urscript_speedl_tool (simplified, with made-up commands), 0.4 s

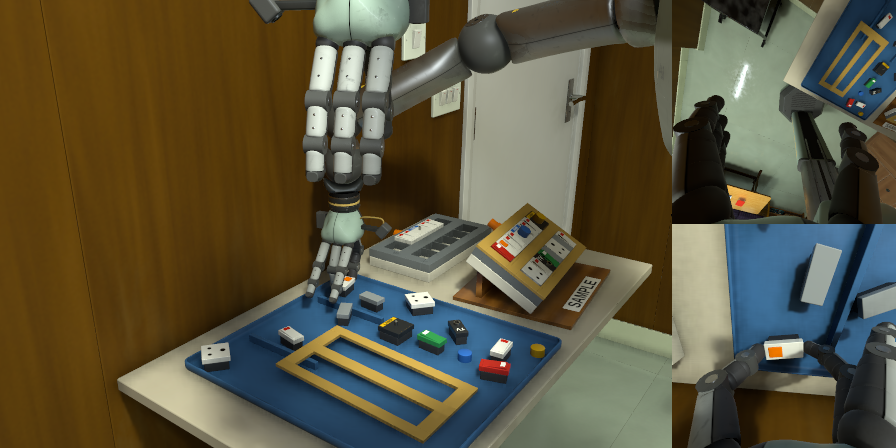R 6 564 1193, 0 100 -1, -45 -1 -89, 42, tips 0 -31 145, 23 98 133, 0 29 147, -23 102 129. L 22 142 584, 0 100 0, 28 0 96, 126, tips 0 76 145, 23 -74 147, 0 -74 147, -23 -74 147. Base. Camera 598, -1 35 94, 100 2 0

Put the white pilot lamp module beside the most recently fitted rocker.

right: speedl(in_tool([0.000, 0.001, -0.011, 0.00, 0.00, 0.00]), a=5)
right: rq_move(206)
right: set_thumb([0.000, 0.045, -0.015])
right: set_index([0.000, -0.022, 0.020])
right: set_middle([0.000, -0.068, -0.027])
right: set_ring([0.000, -0.021, 0.019])
left: speedl(in_tool([0.000, 0.000, 0.000, 0.00, 0.00, 0.00]), a=5)
left: rq_move(0)
left: set_thumb([0.000, 0.000, 0.000])
left: set_index([0.000, 0.000, 0.000])
left: set_middle([0.000, 0.000, 0.000])
left: set_ring([0.000, 0.000, 0.000])
set_base([0.000, 0.000, 0.000])
